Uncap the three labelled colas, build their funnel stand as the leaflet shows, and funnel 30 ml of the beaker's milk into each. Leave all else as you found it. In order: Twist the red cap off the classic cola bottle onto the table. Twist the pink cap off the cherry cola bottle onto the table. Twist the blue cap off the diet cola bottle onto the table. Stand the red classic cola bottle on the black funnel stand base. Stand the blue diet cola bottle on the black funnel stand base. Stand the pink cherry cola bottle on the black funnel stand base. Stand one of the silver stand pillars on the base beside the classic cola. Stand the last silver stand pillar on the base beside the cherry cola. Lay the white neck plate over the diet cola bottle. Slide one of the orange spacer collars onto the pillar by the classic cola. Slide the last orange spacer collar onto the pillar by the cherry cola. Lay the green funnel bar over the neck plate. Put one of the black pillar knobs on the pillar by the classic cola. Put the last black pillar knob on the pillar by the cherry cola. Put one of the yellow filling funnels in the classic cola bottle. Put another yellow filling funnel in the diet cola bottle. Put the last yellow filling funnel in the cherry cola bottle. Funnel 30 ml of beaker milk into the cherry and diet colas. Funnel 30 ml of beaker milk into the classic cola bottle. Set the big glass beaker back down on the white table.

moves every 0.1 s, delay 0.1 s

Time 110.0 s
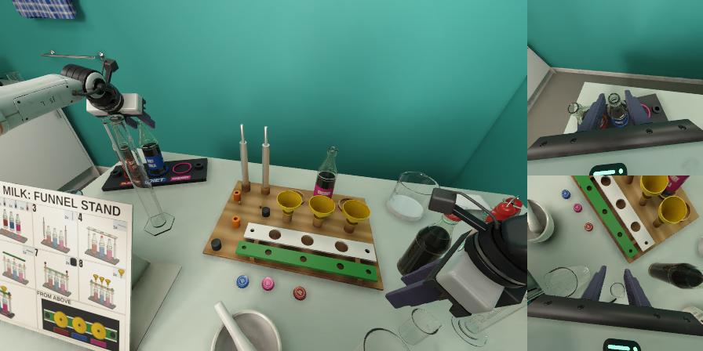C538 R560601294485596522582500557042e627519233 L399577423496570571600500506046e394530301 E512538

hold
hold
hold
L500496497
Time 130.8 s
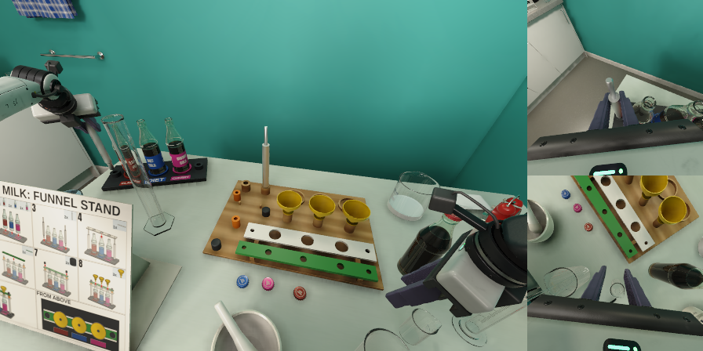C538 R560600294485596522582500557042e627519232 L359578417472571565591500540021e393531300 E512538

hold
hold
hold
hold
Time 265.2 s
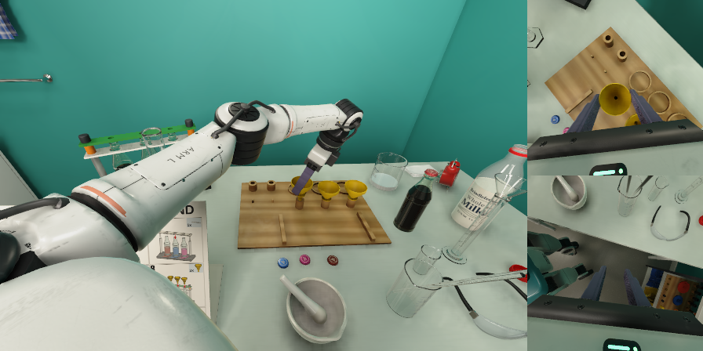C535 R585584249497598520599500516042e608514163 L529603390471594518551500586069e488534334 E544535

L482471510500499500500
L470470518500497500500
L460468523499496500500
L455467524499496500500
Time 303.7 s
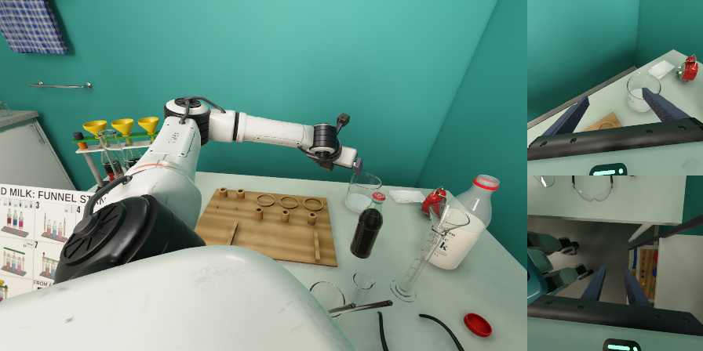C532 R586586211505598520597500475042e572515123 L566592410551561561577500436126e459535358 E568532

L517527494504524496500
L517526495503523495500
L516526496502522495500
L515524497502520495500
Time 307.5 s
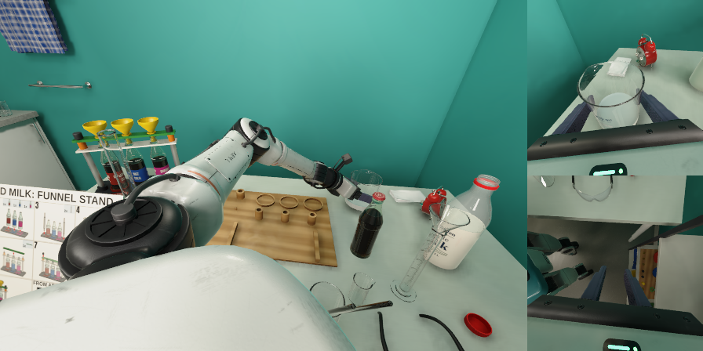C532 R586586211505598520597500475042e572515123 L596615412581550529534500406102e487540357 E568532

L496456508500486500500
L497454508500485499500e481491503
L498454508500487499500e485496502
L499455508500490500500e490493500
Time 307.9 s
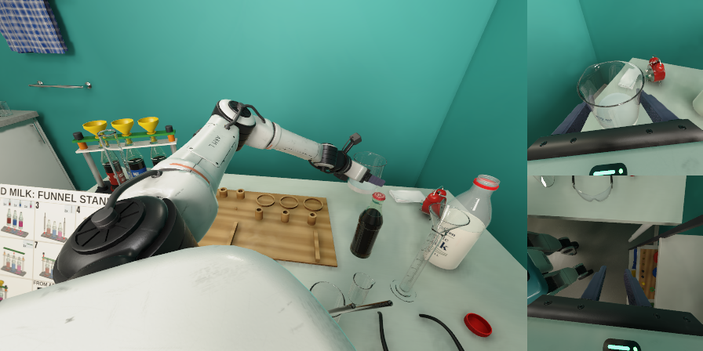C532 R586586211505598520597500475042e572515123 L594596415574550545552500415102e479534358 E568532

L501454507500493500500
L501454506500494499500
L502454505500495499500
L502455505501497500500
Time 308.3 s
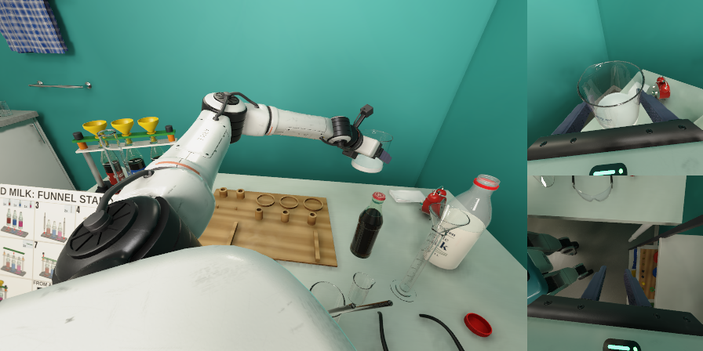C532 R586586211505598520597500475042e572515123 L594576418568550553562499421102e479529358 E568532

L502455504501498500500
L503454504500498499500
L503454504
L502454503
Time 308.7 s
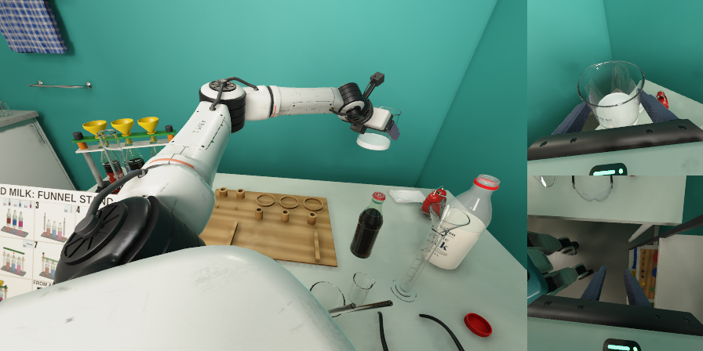C532 R586585211505598520597500475042e572515123 L595557420566550555564499423102e480523356 E568532

L502454503e509482495
L503456503
L503459502
L502470501
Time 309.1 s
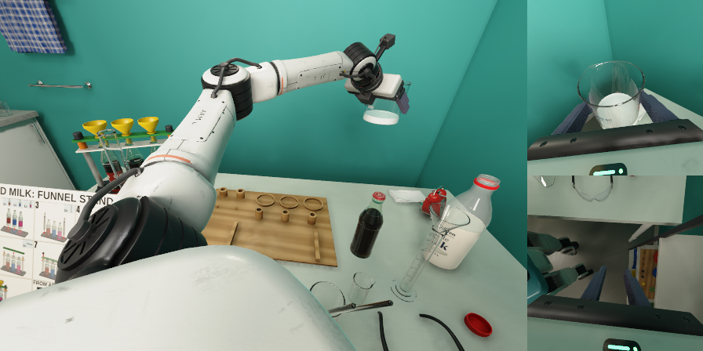C532 R586585211505598520597500475042e572515123 L597537421567550555564499423102e485516354 E568532

L501480501
L500491501
hold
hold
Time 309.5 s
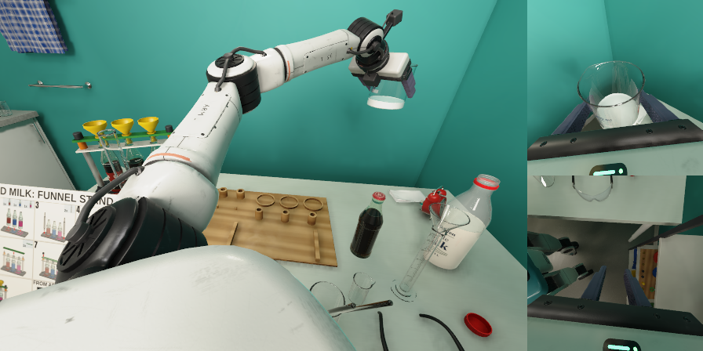C532 R586585211505598520597500475042e572515123 L597530422567550555564499423102e486515353 E568532

B497500498
B489500493
B479500485
L497496498 B468501477
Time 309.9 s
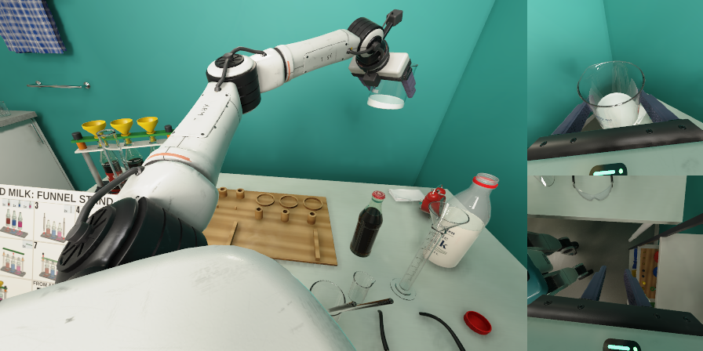C532 R586586210505598519597500475042e569515121 L597531422566550555564499423102e485515352 E568532

L499496497 B458501470
B449502464
B443502460
R499499499 B439502457
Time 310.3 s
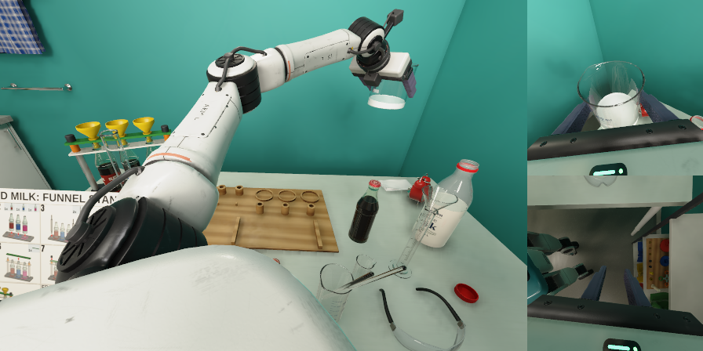C532 R586586211505598520597500475042e567515120 L597530422567550555564499423102e485514351 E568532

B436503455
R500500499 L500499499 B435503454
B436503454
B440502456
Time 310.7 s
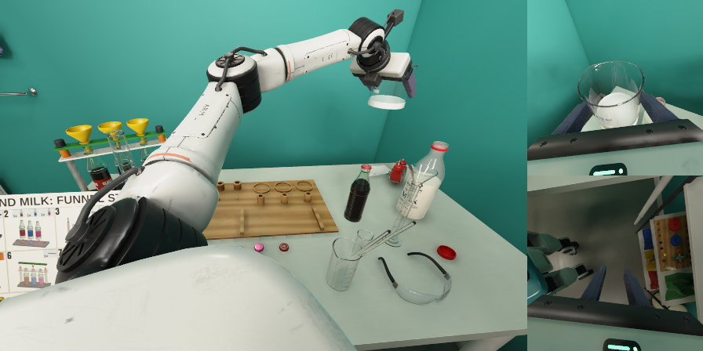C532 R586585210505598520597500475042e567515120 L597530422567550555564499423102e486514352 E568532

B445502460
B451502465
R500500501 L500500501 B459502471
L499500501 B469501478
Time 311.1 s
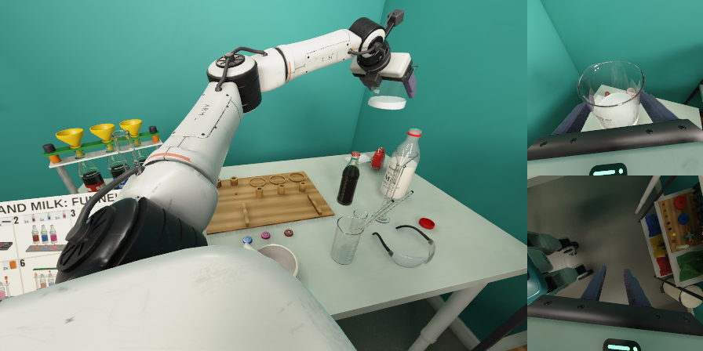C532 R586585210505598520597500475042e569515121 L597530422567550556564499423102e486515352 E568532

B480500485
L500501501 B491500493
R501501501 L501500501 B494500503
B486500517
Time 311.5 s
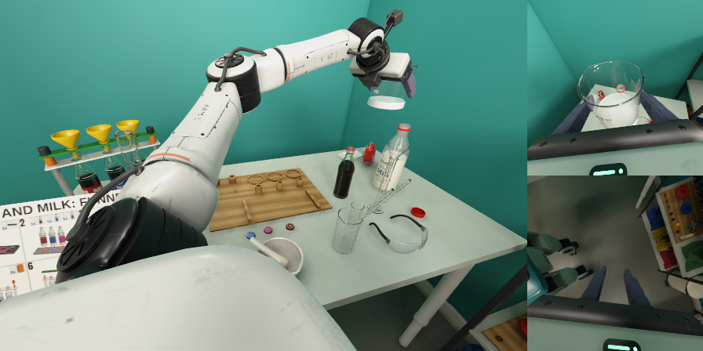C532 R586585211505598520597500475042e572515123 L597530422567550556564499423102e485515353 E568532

B472499531
L493496500 B459498543
R497498500 B450497554
L497498499 B443497561
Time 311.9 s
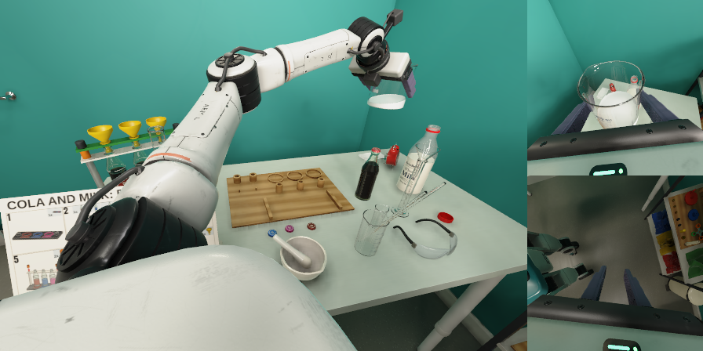C532 R586585211505598520597500475042e572515124 L596530422566550556564499424102e480515352 E568532

B439497565
L498497499 B439496567
B441496565
B446497559
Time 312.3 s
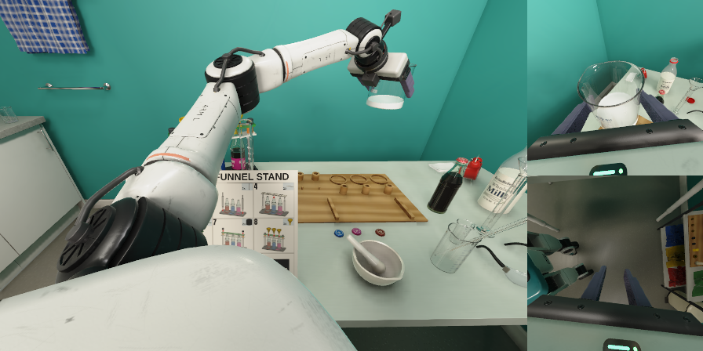C532 R586585211505598519597500475042e572515124 L596530422567550555564499423102e479515352 E568532

B455498550
L502500499 B465498538
L504501499 B477499525
R502501499 B490500512
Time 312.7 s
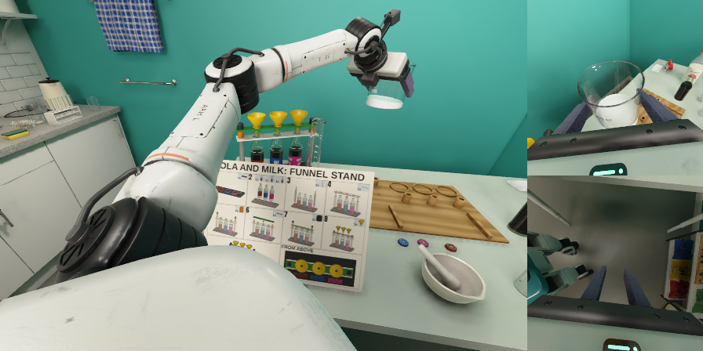C532 R586585211505598519597500475042e573515123 L596530422567550555564499423102e484515353 E568532

R502501499 L504500499 B502500507
B512500513
B520501526
R500500501 L499500502 B526501538
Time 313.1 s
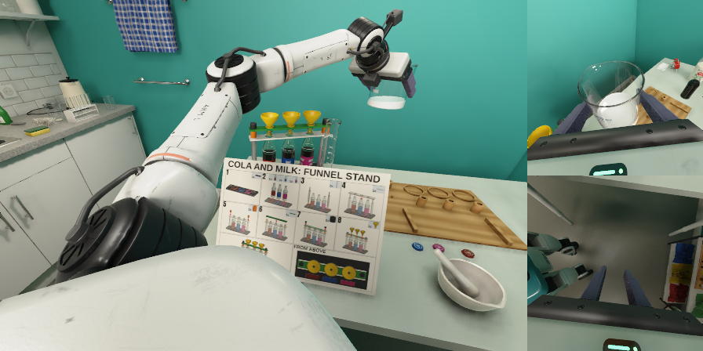C532 R586585211505598520597500475042e575515125 L597530422567550556564500423102e486515354 E568532

L498501503500500500500 B533502548
R500500501 B540502557
L500500500 B545503565
B549503570
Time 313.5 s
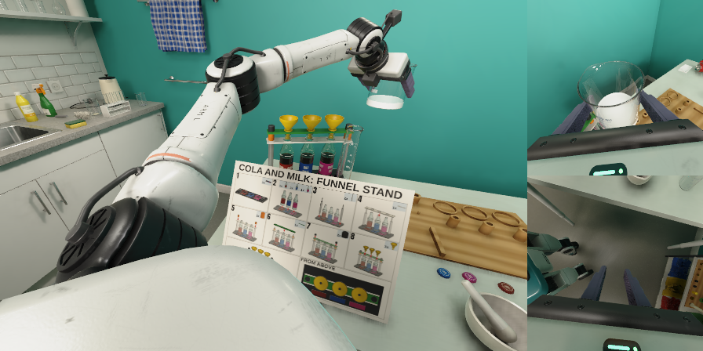C532 R586585211505598520597500475042e577515127 L596530422566550556564500423102e485515354 E568532

B551503574
B553504576
R500500500 L499499500 B553504575
L499499501500499500500 B551504573
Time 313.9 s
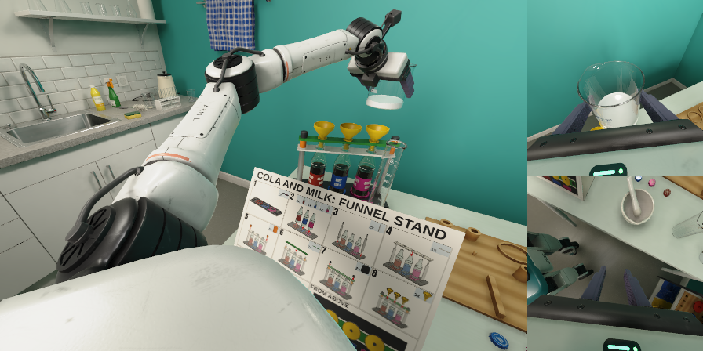C532 R586585211505598520597500475042e578515127 L596530422567550556564500423102e484515355 E568532

B548503570
L499498499 B545503565
B540502557
L501499499 B534502548
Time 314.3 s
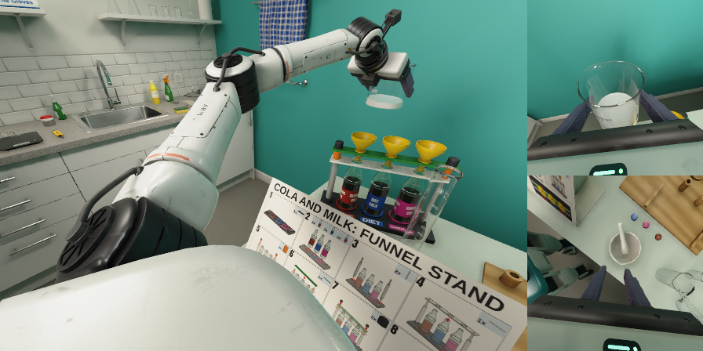C532 R586585211505598519597500475042e576515126 L596530422566550556565500424102e485515354 E568532

B527501538
L499497498 B519500527
R499499498 L500497498 B510500515
L501497497
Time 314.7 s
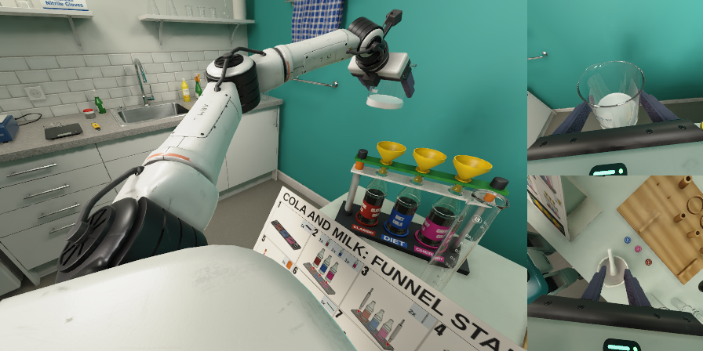C532 R586585211505598519597500475042e573515123 L596531422566550556565500424102e486514353 E568532

hold
hold
L499499500500501500500
hold
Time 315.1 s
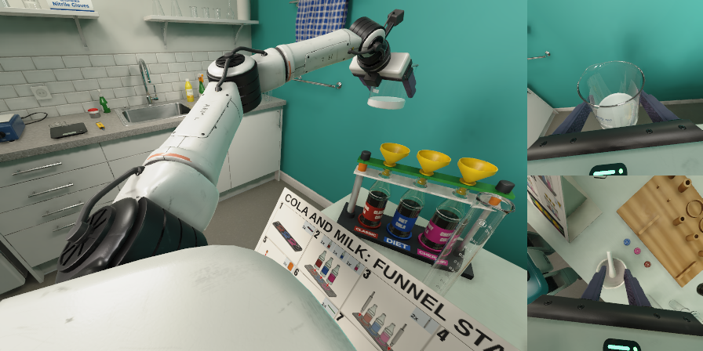C532 R586585211505598520597500475042e572515123 L597530422566550556565500424102e486515353 E568532

hold
L500499499
hold
hold
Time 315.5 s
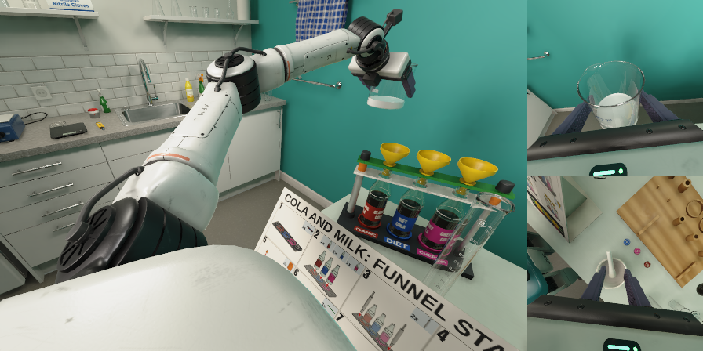C532 R586585211505598520597500475042e572515123 L597530422566550555564500423102e486515353 E568532

hold
E495500
E474498
E442495
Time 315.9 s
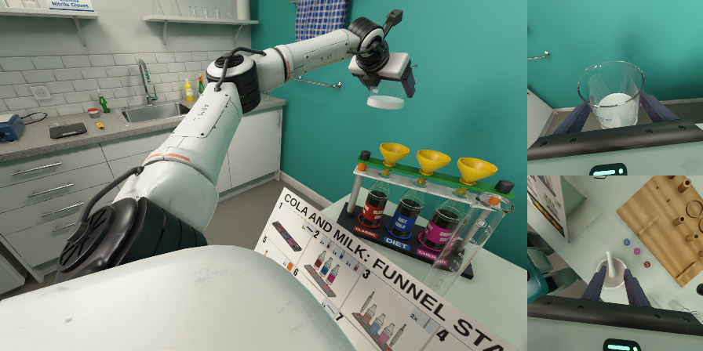C532 R586585212505598520597500476042e574515124 L594530423566550556565500424102e485515353 E567532

E411493
E393491
E394491
E415493
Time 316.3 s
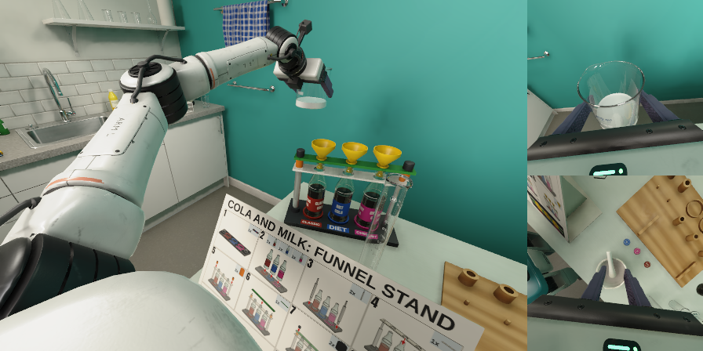C531 R585586245497598520599500513042e606516159 L516531445541550576588500453102e439515339 E546530

E448496
hold
hold
hold
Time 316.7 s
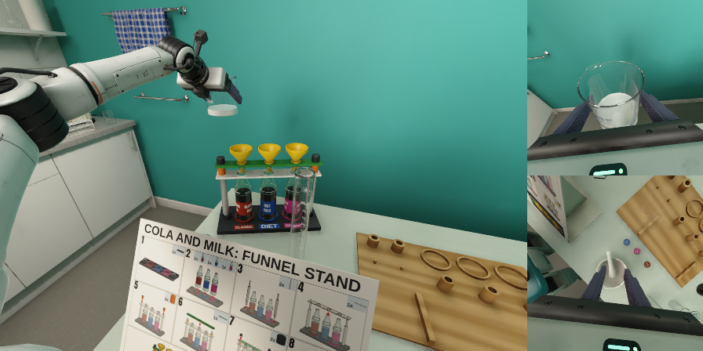C529 R578586265493598519593500536042e619516186 L464531443522550584597500475102e415516323 E532529

hold
hold
hold
L501499497
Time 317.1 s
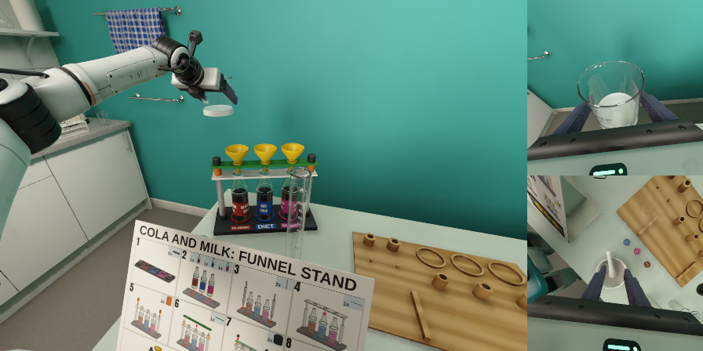C529 R578586265493598519593500536042e619516186 L463531443521550584597500476102e414516322 E532529

L504500493500501500500
L510500484499503499500
L516499476498504498500
L520498471497505497500
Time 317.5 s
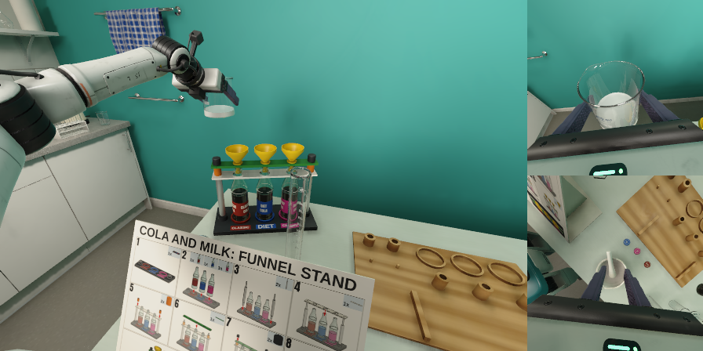C529 R578587265493598519593500536042e619516186 L466532438524551583596498473102e410516320 E532529

L523497469496506496500
L524497470495506495500
L525496471494505495500
L526496471494505495500
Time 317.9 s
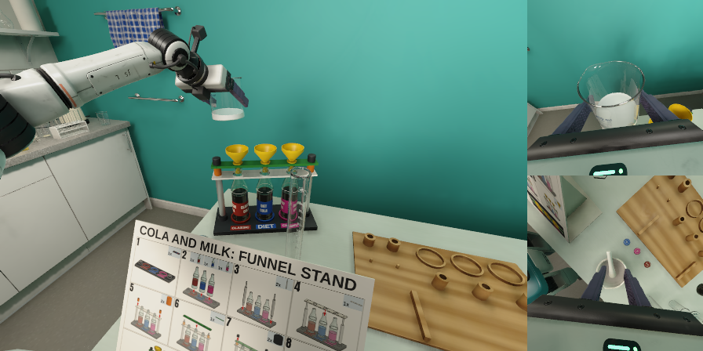C529 R578586265493598519593500536042e619516186 L476531425534554577593490466102e406516318 E532529

L527497471493506495500
L527498472492506494500e501496499
L528499472491506493500e502494499
L529500473491506493500
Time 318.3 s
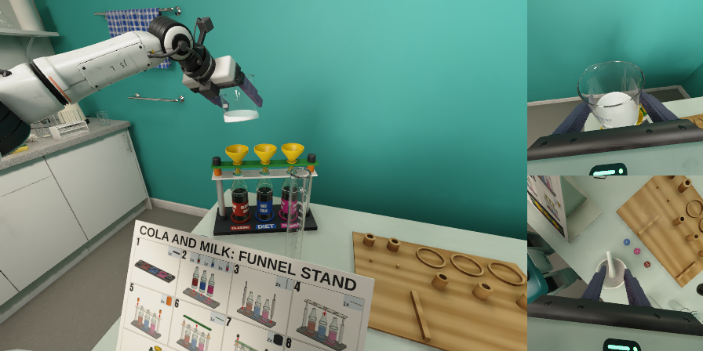C529 R578587265493598519593500536042e619516186 L488530412545559567589478460102e406515318 E532529

L530502474490506493500
L531505476489506493500
L531506477488506493500
L531509479488505493500
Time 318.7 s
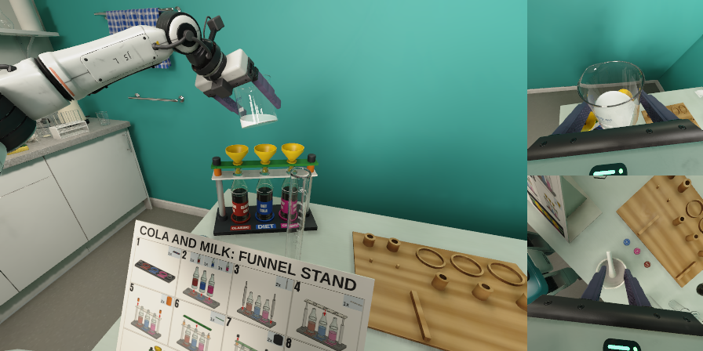C529 R578587265493598519593500536042e619516186 L501532401557564552582462457102e410515320 E532529

L530511481488505493500
L529513484487505493500
L528515486487505493500
L528518487487505494500e516504508
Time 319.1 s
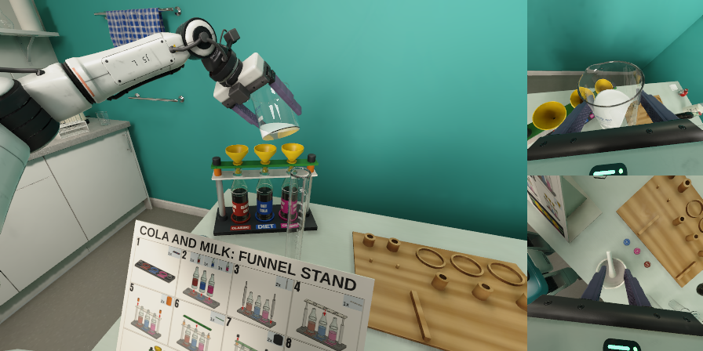C529 R578587265493598519593500536042e619516186 L515537392567566534574446460102e416517323 E532529

L527519489487505494500
L526521492487504494500
L524523495487504494500
L522523498487504495500
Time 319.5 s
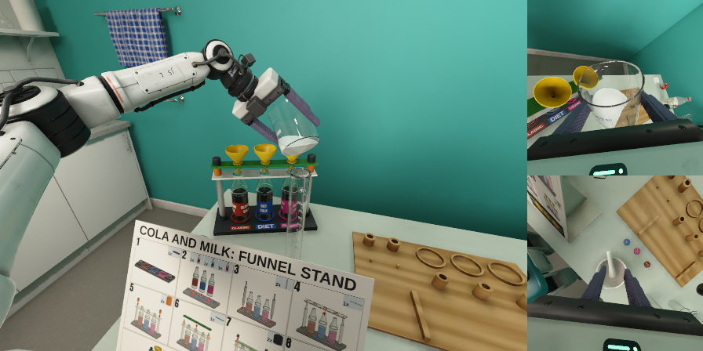C529 R578587265493598519593500536042e619516186 L527547388575565516566432468102e425521327 E532529

L520521501488503496500
L514513502493502497500
L506505502497501498500
hold
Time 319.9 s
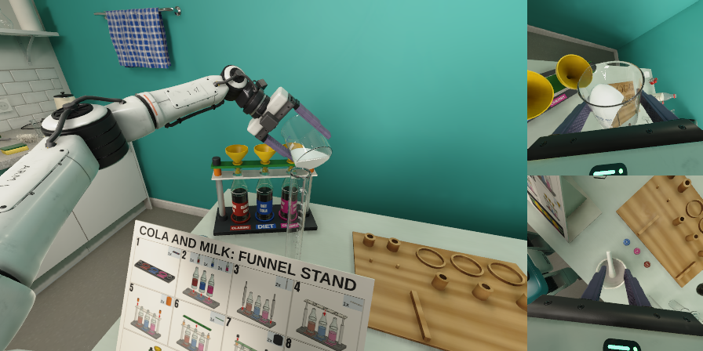C529 R578587265493598519593500536042e619516186 L534555388579562503561424475102e433526330 E532529

hold
L500499500
hold
hold
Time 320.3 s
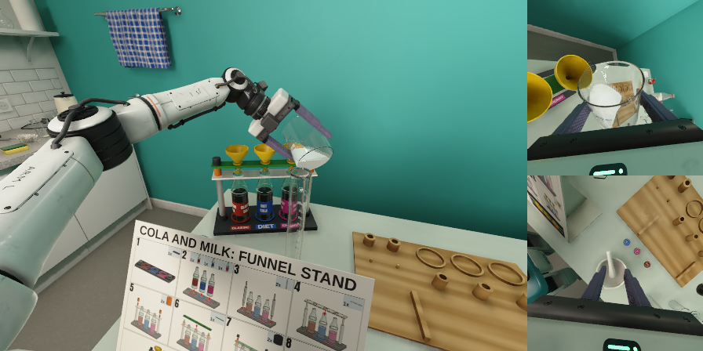C529 R578587265493598519593500536042e619516186 L534555389579562502560424476102e433526330 E532529

hold
hold
hold
hold
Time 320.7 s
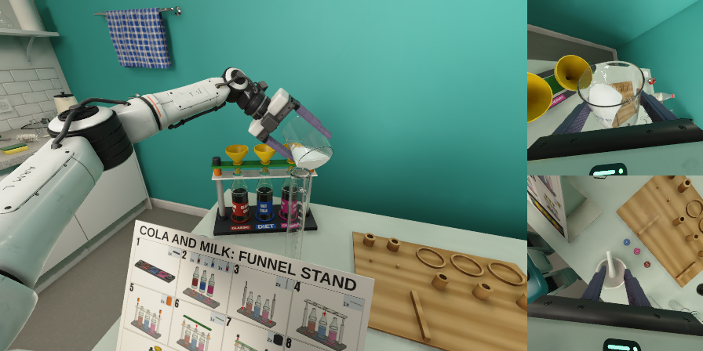C529 R578587265493598519593500536042e619516186 L534555389579562502560424476102e433526330 E532529

hold
L500499500499500500500
hold
hold
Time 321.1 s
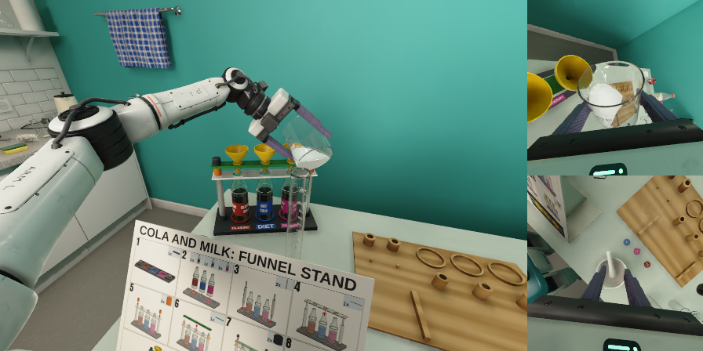C529 R578587265493598519593500536042e619516186 L534555389579562502560424476102e434526330 E532529

L499499500
hold
hold
hold
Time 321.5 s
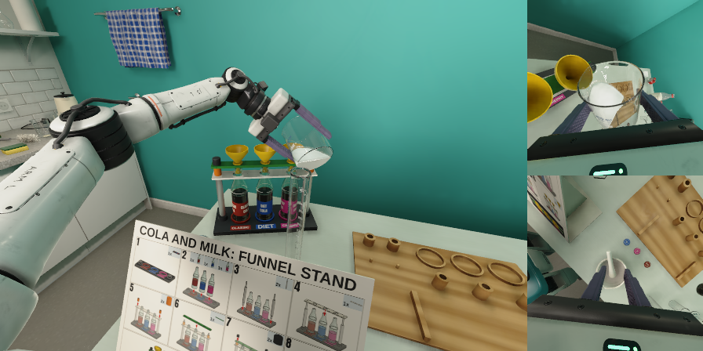C529 R578587265493598519593500536042e619516186 L534555389579562502560424476102e434526330 E532529

hold
hold
hold
hold
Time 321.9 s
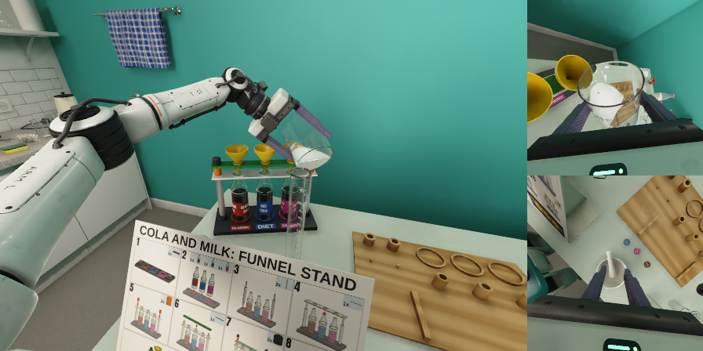C529 R578587265493598519593500536042e619516186 L534555389579562502560424476102e434526330 E532529

hold
hold
hold
hold
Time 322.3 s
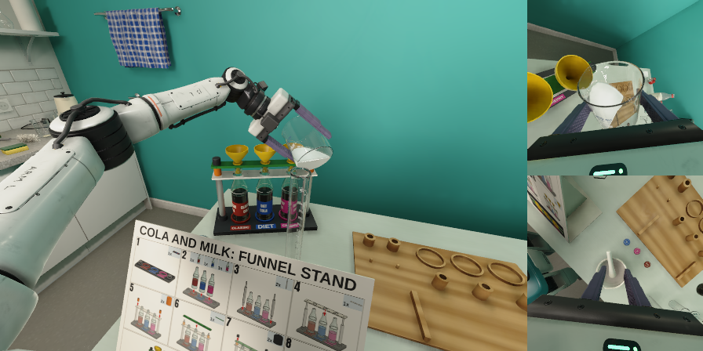C529 R578587265493598519593500536042e619516186 L534555389579562502560424476102e434526330 E532529

hold
hold
hold
hold
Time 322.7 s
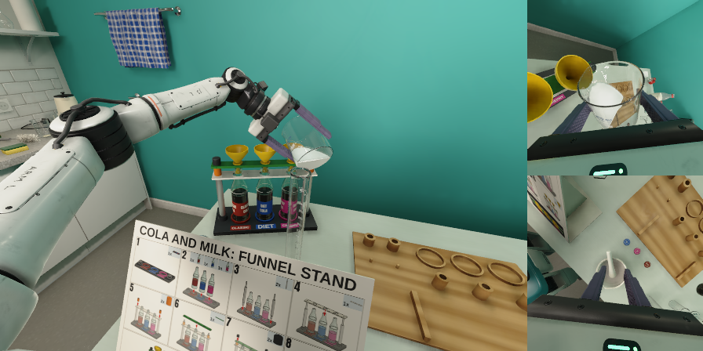C529 R578587265493598519593500536042e619516186 L534555389579562502560424476102e434526330 E532529

L500498500497500499500
L500496501493500497500
L500495501492500497500
L500495501492500497500
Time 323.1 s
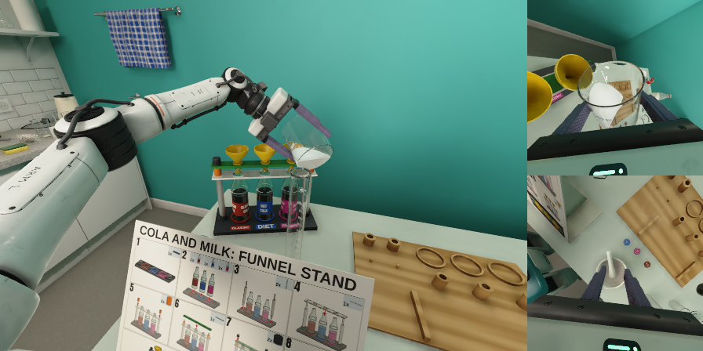C529 R578587265493598519593500536042e619516186 L534554389580560498559421482102e437527331 E532529

L500495500492500497500
L500495500492499497500
L500496501494499498500
L499497501495500498500
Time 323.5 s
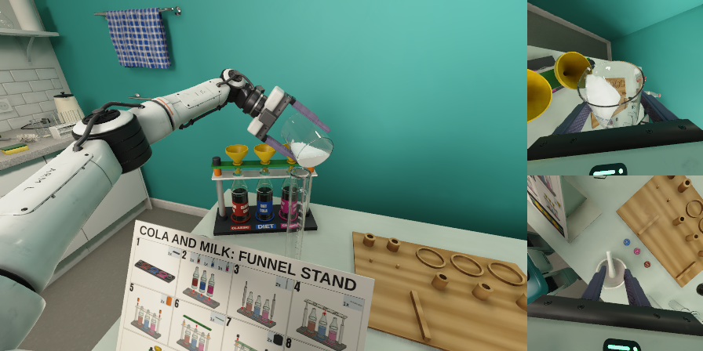C529 R578587265493598519593500536042e619516186 L534552389582556491555417492102e442528331 E532529

L500498500496501498500
L500498500497500499500
L500497500498500499500
L499497500498500499500
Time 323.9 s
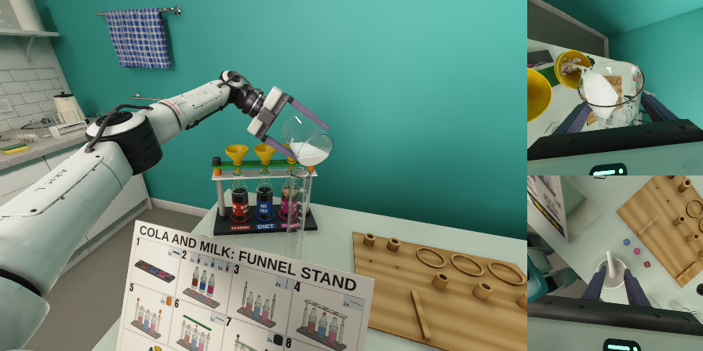C529 R578587265493598519593500536042e619516186 L534552390583554488554416496102e445528331 E532529

hold
L500499500498500500500
hold
hold
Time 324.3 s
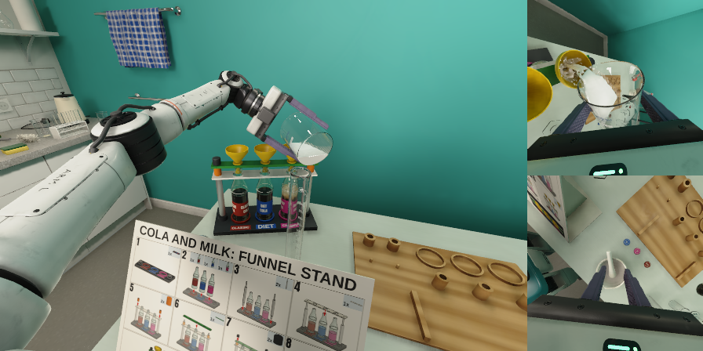C529 R578587265493598519593500536042e619516186 L534551390584553486553415499102e448528331 E532529

hold
L499499500501500500500
L500500500504500501500
L500502499507500502500
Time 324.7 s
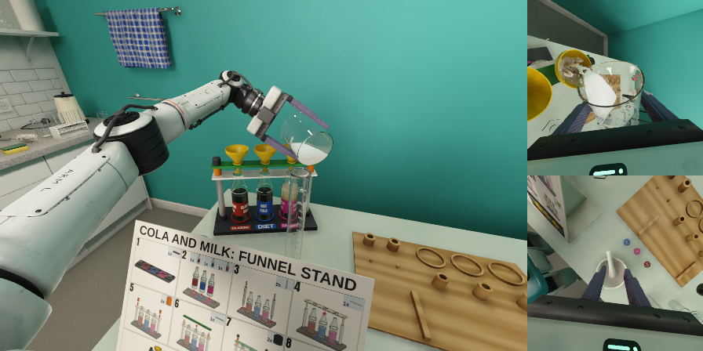C529 R578587265493598519593500536042e619516186 L534551390584553487554416498102e446528331 E532529

L500504498510500503500
L500505498512500504500
L500504498510500503500
L500502498507500502500
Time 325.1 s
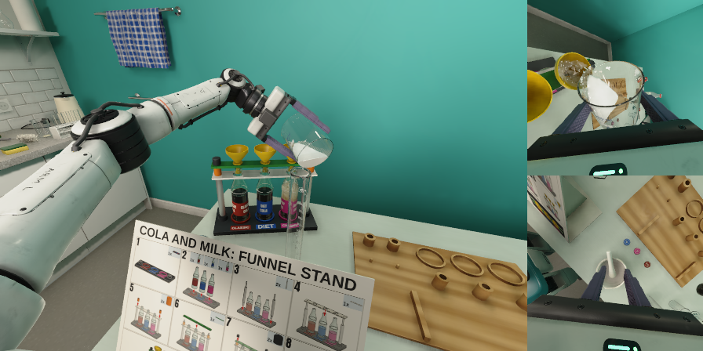C529 R578587265493598519593500536042e619516186 L534553389581559496558420485102e437527331 E532529

hold
hold
L500500500500500500500
hold
